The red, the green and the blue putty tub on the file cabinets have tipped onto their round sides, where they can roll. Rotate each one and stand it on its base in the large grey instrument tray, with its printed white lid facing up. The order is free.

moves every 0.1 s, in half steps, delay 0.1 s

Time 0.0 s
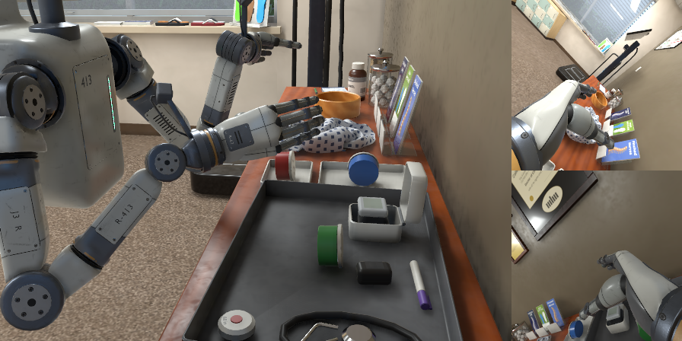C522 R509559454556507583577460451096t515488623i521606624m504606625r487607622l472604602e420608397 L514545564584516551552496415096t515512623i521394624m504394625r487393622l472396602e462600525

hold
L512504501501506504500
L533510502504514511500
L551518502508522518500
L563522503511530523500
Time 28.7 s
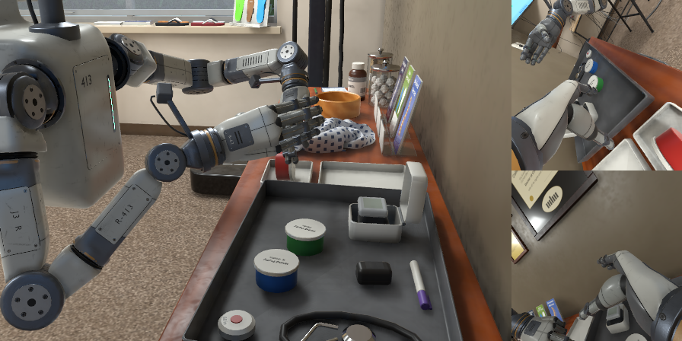C522 R509559454556507583577460451096t515488623i521606624m504606625r487607622l472604602e420608397 L520596519522597486532506594096t515513623i524396625m507394625r490460566l478461559e460564566

L490504611505492532500
L486508602504492528500
L485510583505492524500
L486510567504492519500
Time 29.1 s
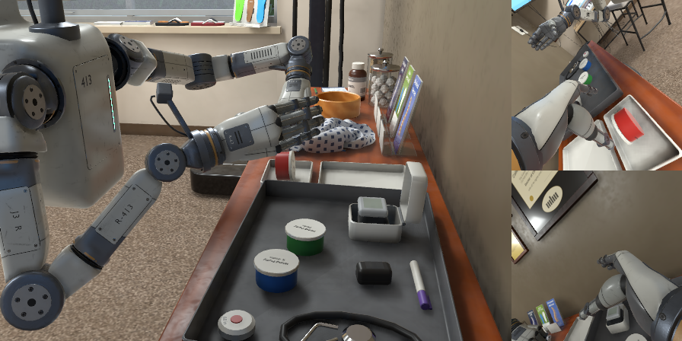C522 R509558454556507583577460451096t515488623i521606624m504606625r487607622l472604602e420608397 L517597540503599489525510596096t515513623i524396625m507394625r490460566l478461559e461561566

L492508541503496513500
L496504516
hold
hold
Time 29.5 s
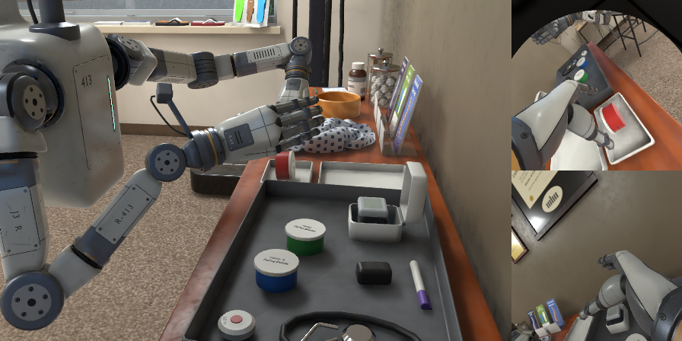C522 R509559454556507583577460451096t515488623i521606624m504606625r487607622l472604602e420608397 L515598546497599490523511597096t515513623i524396625m507394625r490460566l478461559e462561565

hold
hold
L501522496500496498500t500494502i500501500
L500544492500494498500t500488503i500504501m500504500r500500499
L500560490500494500500t500496501i500502500r501500500
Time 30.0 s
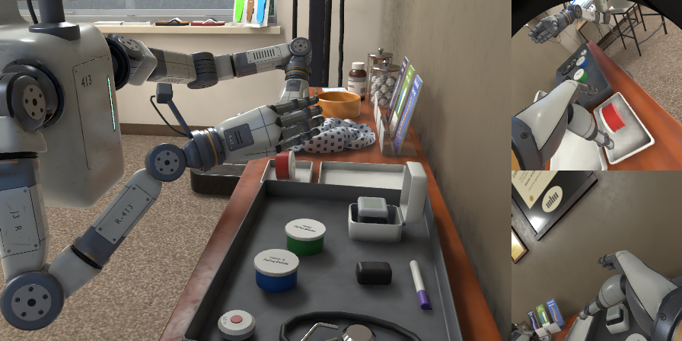C522 R509558454556507583577460451096t515488623i521606624m504606625r487607622l472604602e420608397 L515601545498600490521510597096t515510624i524398626m507394625r490460566l478461559e461562565

L500568490498496500500t500492502i500499500r500500499
L500562492t500504499i500496499r500500501
L499550494
L501532496
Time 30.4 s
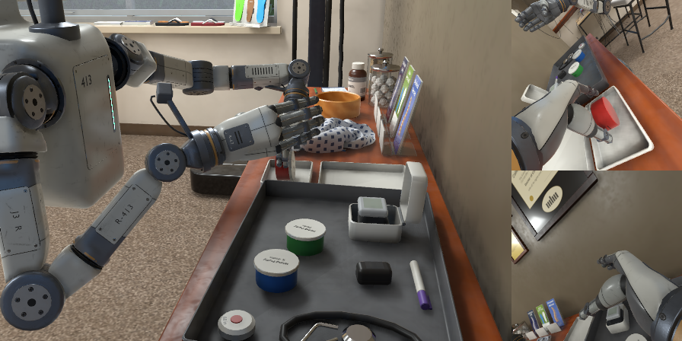C522 R509558454556507583577460451096t515488623i521606624m504606625r487607622l472604602e420608397 L515614543498599489519511598091t515505625i523400626m507398625r490460566l478461559e460567564

L500518498
hold
hold
L500500500
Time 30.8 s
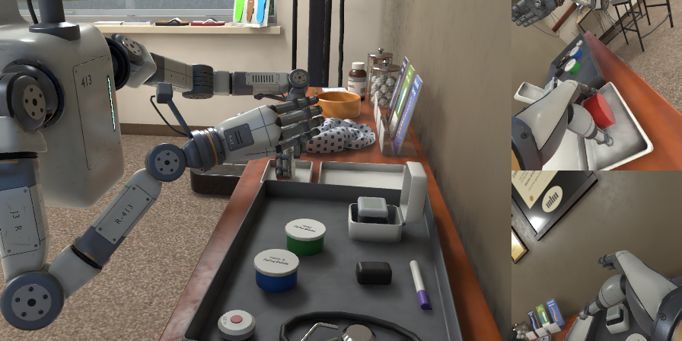C522 R509558454556507583577460451096t515488623i521606624m504606625r487607622l472604602e420608397 L515618543498599490519511598095t515508624i524399626m507398625r490460567l478461559e460568564

hold
Lt500494500i500503500m500506500
Lt500488500i500509500m500512500
Lt500488500i500509499m500512500
Lt500489500i500508499m500512500
Lt500495500i500510500m500505500
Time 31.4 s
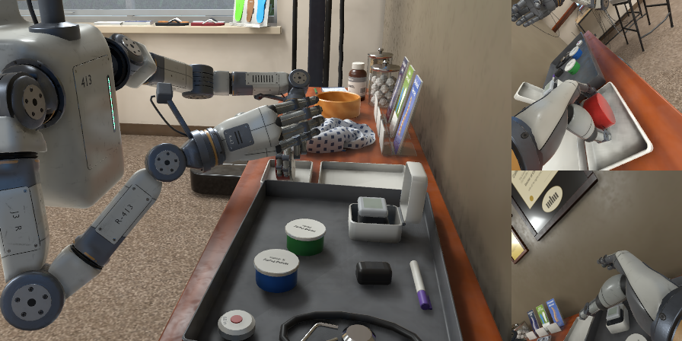C522 R509558454556507583577460451096t515488623i521606624m504606625r487607622l472604602e420608397 L515618543498599490519511598072t515496624i523408626m507409625r490460567l478461559e460568564

Lt500499500i500505500m500501500
Lt500498500i501500500m500501500r500500499
Lt501481499i500506500m500508499r500500498l501500499
Lt502464495i499514499m499516497r500500497l501500497
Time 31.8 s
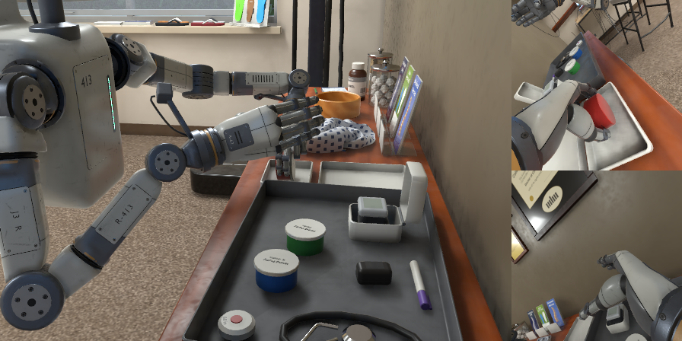C522 R509559454556507583577460451096t515488623i521606624m504606625r487607622l472604602e420608397 L515618543498599490519511598067t515494624i524412625m507412625r490460566l478461559e460568564

Lt503455489i498522498m499522495r500500497
Lt503457490r500500497
Lt504456489i499524498m500524495r500500497l500500498
Lt503459490i499523498m500523495r500500497l500500498
Lt502464493i499520499m500519497r500500497l500499498
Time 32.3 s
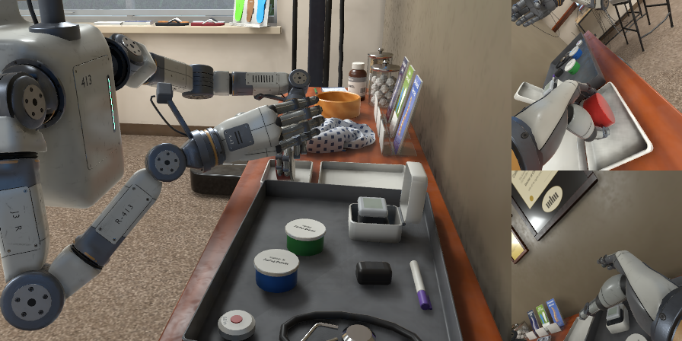C522 R509558454556507583577460451096t515488623i521606624m504606625r487607622l472604602e420608397 L515618543498599490519511598064t515491625i524412625m507413625r490460561l479460555e460568564

Lt502471495i498516499m499516497r500500497l501499498
L500494500t501479498i499512500m499512499l500499498
L499474498t501484499i499509500m499509499r500499497l500499498
L500450492499500496500t501486499i500508500m500508499l500499498e490476516
L506436473497502485500t501482499i499510500m500510499
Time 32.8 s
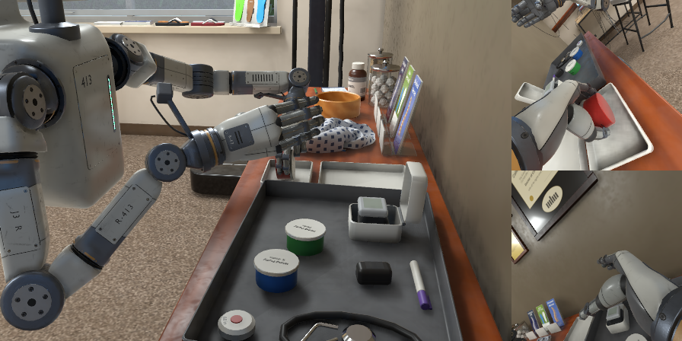C522 R509559454556507583577460451096t515488623i521606624m504606625r487607622l472604602e420608397 L515614542499599489519511598065t515493624i524412625m506413625r490460558l478459552e459565565

L512436449496506474500t502473497i499514500m500515498r499498499
L515446429492510463500t503459491i498521498m499521496
L517458420489510458500t503455489i499523498m499522495
L516470413490510456500m499522495
